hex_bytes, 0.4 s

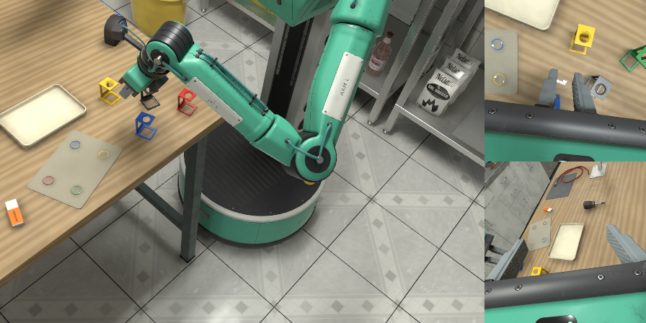R -366 679 1030, -22 38 -90, -92 24 32, 110. L -151 835 826, -45 86 25, 49 1 87, 21. Camera 938, 10 79 61, 99 -12 0

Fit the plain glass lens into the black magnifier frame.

7FF8037FE800800800000774B048A579C7F7899D62
